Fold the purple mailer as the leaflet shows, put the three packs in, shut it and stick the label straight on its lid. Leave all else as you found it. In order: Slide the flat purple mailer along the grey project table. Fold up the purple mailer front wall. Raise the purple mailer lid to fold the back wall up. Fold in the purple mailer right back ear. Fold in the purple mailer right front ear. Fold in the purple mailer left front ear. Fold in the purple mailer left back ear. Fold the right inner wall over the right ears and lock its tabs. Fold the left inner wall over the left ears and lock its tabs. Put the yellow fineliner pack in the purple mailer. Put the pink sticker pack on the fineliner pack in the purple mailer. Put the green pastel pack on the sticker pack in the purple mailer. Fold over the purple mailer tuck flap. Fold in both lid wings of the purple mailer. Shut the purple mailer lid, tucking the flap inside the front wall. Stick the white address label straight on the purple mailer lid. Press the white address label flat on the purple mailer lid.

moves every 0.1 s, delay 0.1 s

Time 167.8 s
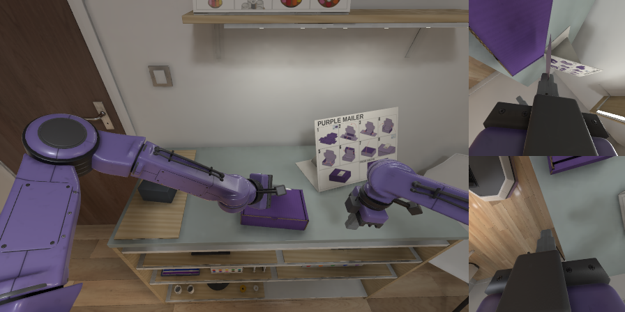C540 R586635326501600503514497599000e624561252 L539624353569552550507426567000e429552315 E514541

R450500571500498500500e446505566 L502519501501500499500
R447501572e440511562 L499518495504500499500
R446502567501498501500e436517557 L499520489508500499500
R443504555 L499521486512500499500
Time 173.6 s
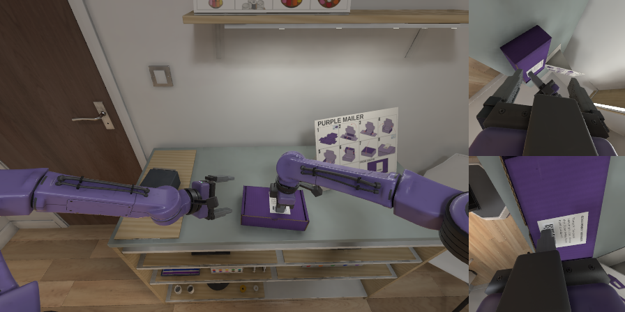C540 R540647347500600503510497599000e590565285 L497625348571547553506421561094e389558294 E514541

R503470499
R514461499e513482489
R529463498500500500515e522486485
R544470497
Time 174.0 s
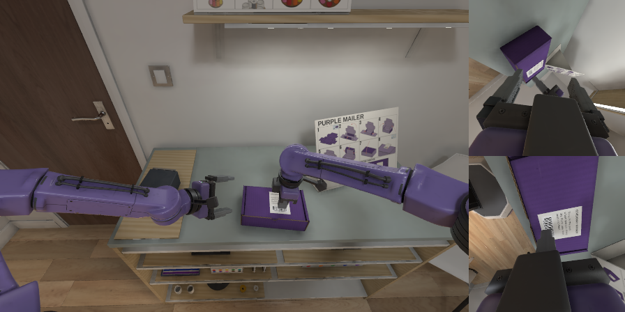C540 R542639347501600503510497599000e592561283 L497625348571547553506421561094e389558294 E514541

R555475497500500500526
R561479497
R563480496500500500519
R563480496e531497474
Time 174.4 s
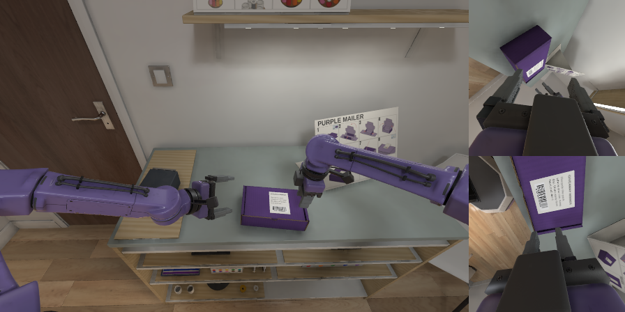C540 R558631346500600503510497599049e601558276 L497625348571547553506421561094e389558294 E514541

R564479496500500500520e529500475
R564480496e527502475
R561481496499500500520
R545486497
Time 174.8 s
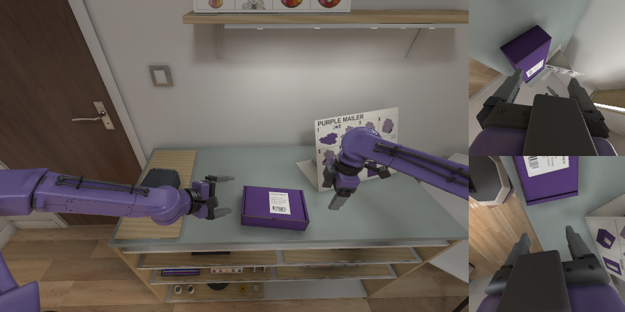C540 R576625345500600503510497599074e611557268 L497625348571547553506421561094e389558294 E514541

hold
hold
hold
hold
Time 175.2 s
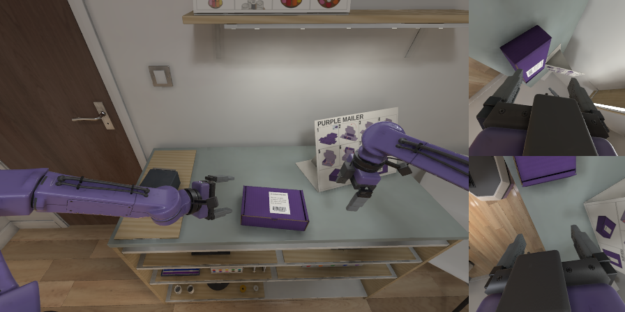C540 R587622345500600503510497599094e614557264 L497625348571547553506421561094e389558294 E514541

hold
hold
hold
hold
